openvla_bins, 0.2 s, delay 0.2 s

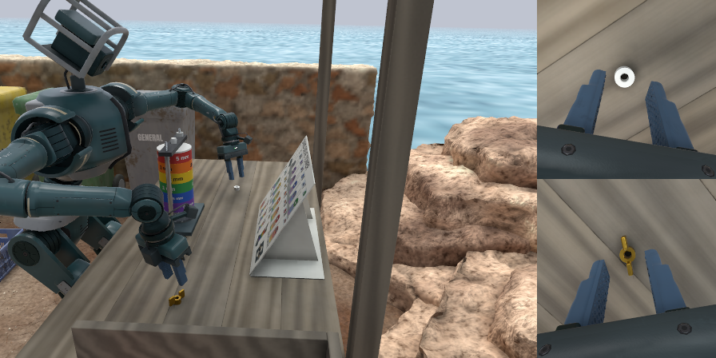R -211 218 905, 13 82 56, 84 21 -50, 34. L -123 -14 1545, 14 97 18, -73 22 -64, 38. Base. Camera 613, 2 -93 -37

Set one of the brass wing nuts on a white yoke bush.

128 128 128 128 128 128 80 128 137 132 129 129 127 89 128 128 128
